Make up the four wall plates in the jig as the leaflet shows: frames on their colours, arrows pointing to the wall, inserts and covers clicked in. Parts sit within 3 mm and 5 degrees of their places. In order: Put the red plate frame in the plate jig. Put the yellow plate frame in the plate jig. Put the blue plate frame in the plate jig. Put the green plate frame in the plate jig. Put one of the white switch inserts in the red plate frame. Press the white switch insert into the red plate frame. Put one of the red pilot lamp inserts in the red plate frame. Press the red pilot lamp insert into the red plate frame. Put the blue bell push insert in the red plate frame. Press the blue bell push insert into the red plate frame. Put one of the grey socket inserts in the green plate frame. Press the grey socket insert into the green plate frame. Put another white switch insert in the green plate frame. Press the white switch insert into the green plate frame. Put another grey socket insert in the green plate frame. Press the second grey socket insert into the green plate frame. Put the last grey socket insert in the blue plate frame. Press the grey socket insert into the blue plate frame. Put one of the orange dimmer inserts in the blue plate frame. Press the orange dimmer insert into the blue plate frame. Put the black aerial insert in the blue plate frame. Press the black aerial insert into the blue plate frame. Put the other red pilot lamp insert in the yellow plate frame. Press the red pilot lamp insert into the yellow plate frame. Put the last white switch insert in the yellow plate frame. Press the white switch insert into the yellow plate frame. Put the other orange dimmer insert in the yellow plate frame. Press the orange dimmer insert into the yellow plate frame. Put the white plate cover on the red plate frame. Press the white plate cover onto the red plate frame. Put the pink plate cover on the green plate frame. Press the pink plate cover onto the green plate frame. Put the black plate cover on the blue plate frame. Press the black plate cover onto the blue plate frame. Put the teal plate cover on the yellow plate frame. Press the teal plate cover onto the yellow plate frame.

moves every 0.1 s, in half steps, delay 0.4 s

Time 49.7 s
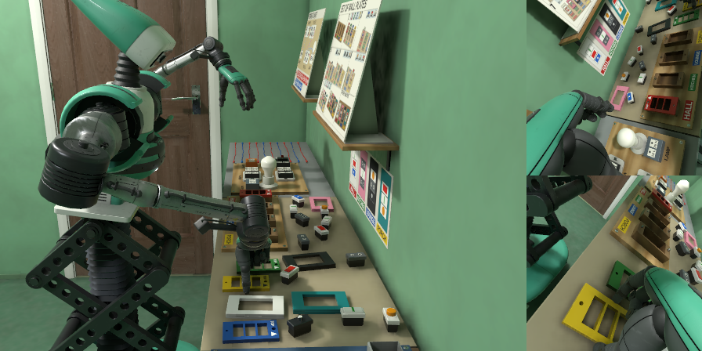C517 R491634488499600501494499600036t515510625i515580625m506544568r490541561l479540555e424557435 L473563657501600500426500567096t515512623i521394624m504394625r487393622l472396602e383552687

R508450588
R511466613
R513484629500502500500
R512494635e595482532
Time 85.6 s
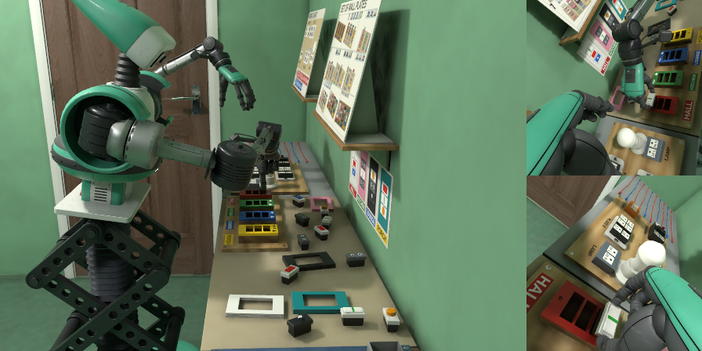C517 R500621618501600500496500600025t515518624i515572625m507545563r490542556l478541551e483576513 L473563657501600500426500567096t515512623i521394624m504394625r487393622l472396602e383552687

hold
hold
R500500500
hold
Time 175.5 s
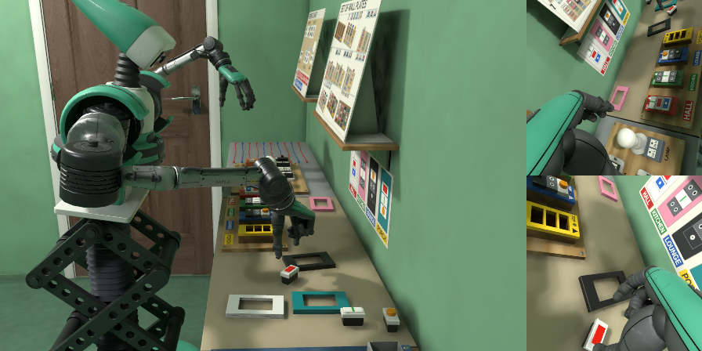C517 R515619494499600500556500583040t515509624i515585626m507544574r490540566l479539559e430558436 L473563657501600500426500567096t515512623i521394624m504394625r487393622l472396602e383552687

hold
R500514502t500504500i500497500
R500530502
R500536500t500504500
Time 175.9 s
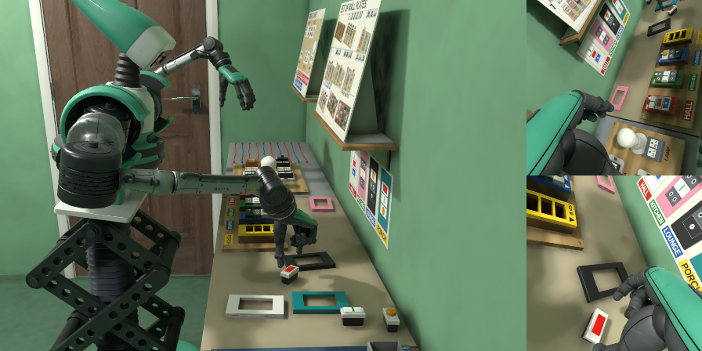C517 R516622493500600500557500582040t515509624i515585626m507544574r490540566l479539559e430558436 L473563657501600500426500567096t515512623i521394624m504394625r487393622l472396602e383552687

R500532498t500503500i500496500
R500524500t500503500
R498516500t500503500i500495500
R500508500t500504500i500494500
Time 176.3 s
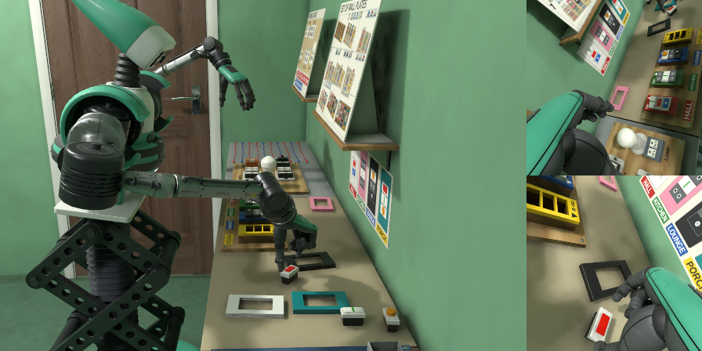C517 R516626493500600500557500582036t515512624i515582626m507544574r490540566l479539559e431559436 L473563657501600500426500567096t515512623i521394624m504394625r487393622l472396602e383552687

R500502500t500504500i500494500
Rt500504500i500493499
Rt500499500i500497499
Rt501504499i501494499m500500499
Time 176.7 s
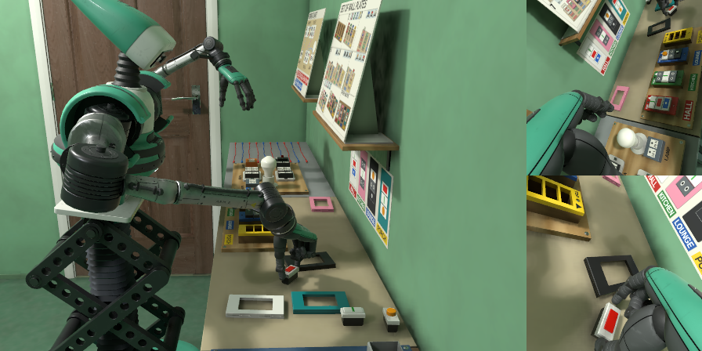C517 R516631493500600500557500582030t515515624i515578626m507544574r490540566l479539559e432560437 L473563657501600500426500567096t515512623i521394624m504394625r487393622l472396602e383552687

Rt501510498i501491498m500500497r500500497l500500498
Rt501514498i501488498
Rt500512498m500500497r500500497l501500497
R500498500m500500497r500500497
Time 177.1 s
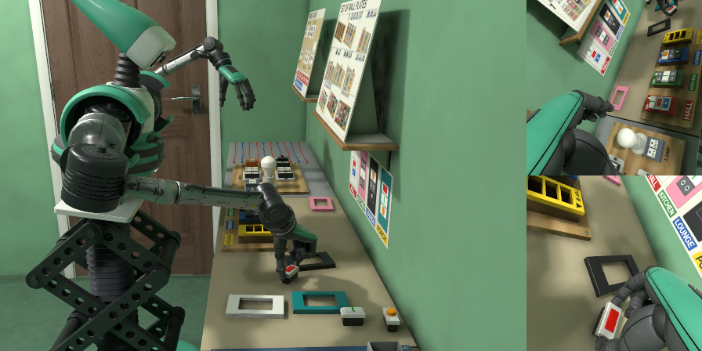C517 R516631493500600500557500582027t515516625i515573625m507544574r490540566l479539559e432560437 L473563657501600500426500567096t515512623i521394624m504394625r487393622l472396602e383552687

R500492500m500500497l501501498
R500484502m500500497r500500497l500500498
R498468506500498500500
R495454514500494500500m500500497r500501497l500500498
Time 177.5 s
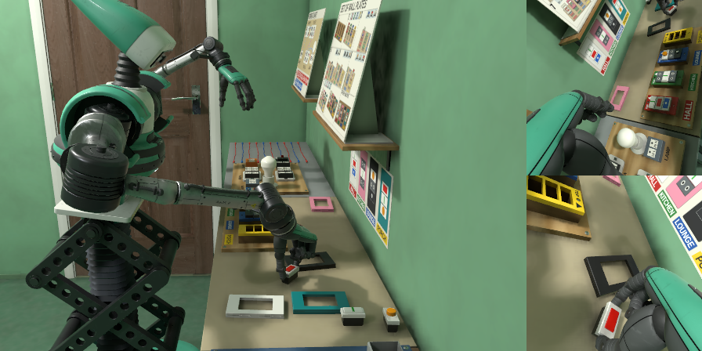C517 R516631493500600500557500582025t515518624i515572625m507544571r490540563l479539556e432560437 L473563657501600500426500567096t515512623i521394624m504394625r487393622l472396602e383552687

R490444536500486500500
R483442559500478500500m500500497r500501498l500501498e518488503
R476450589500468500500
R471462609500462500500
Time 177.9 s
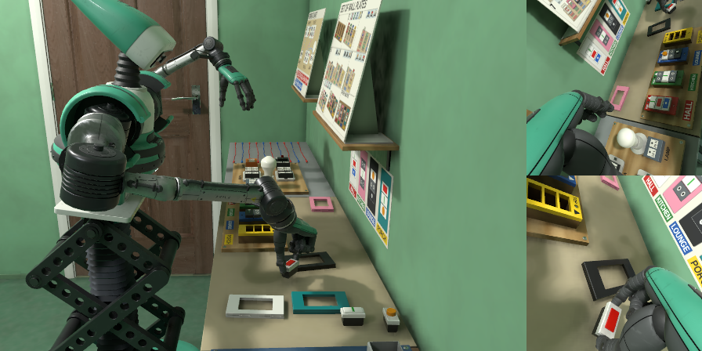C517 R516628493500600500557500582025t515518624i515572625m507544568r490540560l479540554e431559437 L473563657501600500426500567096t515512623i521394624m504394625r487393622l472396602e383552687

R469482621500458500500m500501498r500501499l500501499
R469494621500456500500
R469504617500458500500
R471510607500462500500r500501499e574508545
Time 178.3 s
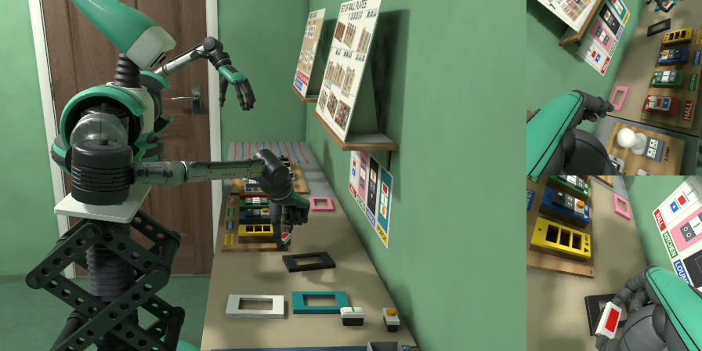C517 R513616505500600500544500590025t515518624i515572625m507544564r490541557l478540552e435557437 L473563657501600500426500567096t515512623i521394624m504394625r487393622l472396602e383552687

R476514583500470500500e560504541
R483514559502478500500
R491512532502488500500
R497506512
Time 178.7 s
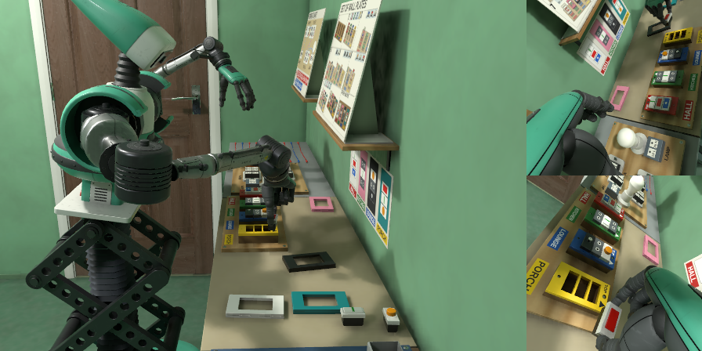C517 R506614533500600499511501599025t515518624i515572625m507545562r490542556l478541551e450559444 L473563657501600500426500567096t515512623i521394624m504394625r487393622l472396602e383552687

hold
hold
R500498500500500500500
hold
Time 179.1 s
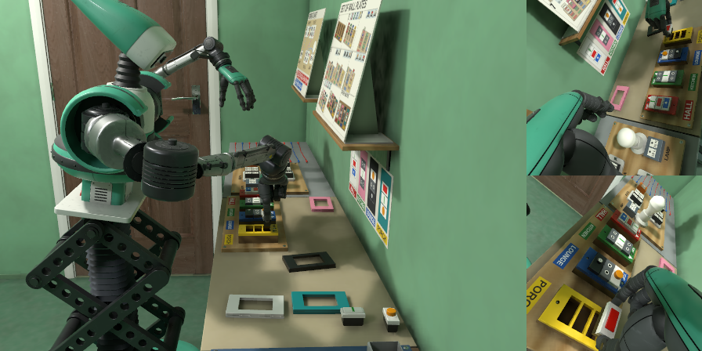C517 R503617544500600499497501600025t515518624i515572625m507545562r490542556l478541551e460561451 L473563657501600500426500567096t515512623i521394624m504394625r487393622l472396602e383552687

R500500500
R500504498500498500500
R498508498500496502500
R498508498
R500508500
R500510500
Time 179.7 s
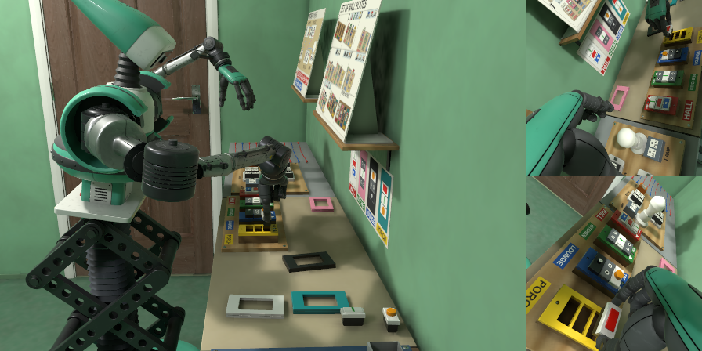C517 R503617544500600500497501600025t515518624i515572625m507545562r490542556l478541551e460561451 L473563657501600500426500567096t515512623i521394624m504394625r487393622l472396602e383552687

R500510500
R500510500
R500510500
R500510500
